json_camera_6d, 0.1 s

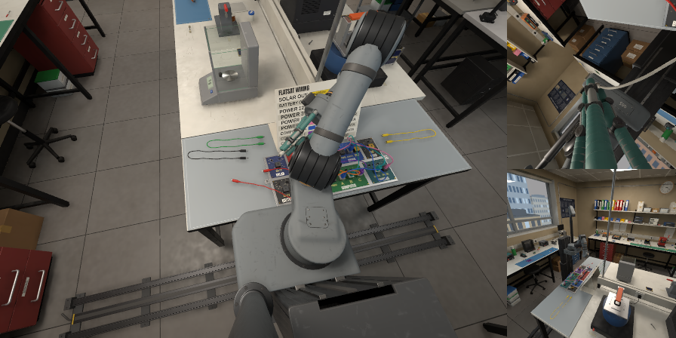R 107 -66 653, -69 72 3, 28 23 93, 16. Base. Camera 1707, 0 -46 -89
{"arm": {"position": [0.107, -0.066, 0.653], "rotation": [-0.669, -0.652, 0.358, 0.278, 0.227, 0.933], "gripper": 0.016}, "base": [0.000, 0.000, 0.000]}

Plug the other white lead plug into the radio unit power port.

{"arm": {"position": [0.142, -0.106, 0.685], "rotation": [-0.552, -0.737, 0.390, 0.293, 0.267, 0.918], "gripper": 0.010}, "base": [0.000, 0.000, 0.000]}
